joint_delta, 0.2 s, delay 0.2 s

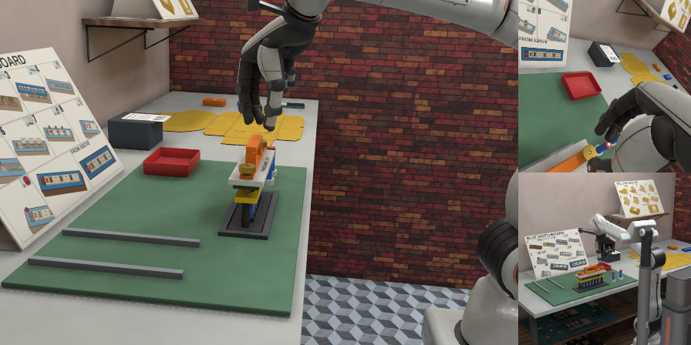R joints -5 -8 88 -61 97 30, 540 -63 171, 0 0 -100, 57 -82 0, 36, tips 22 37 177, 33 95 178, 9 95 178, -14 57 94, -30 56 85. Torso joints 196. Base. Camera 439 895 368, 10 -95 -30, -99 -12 4

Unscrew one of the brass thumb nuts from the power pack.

R499491548514458539495t500503500i500498500m500497499r500500500l500500500
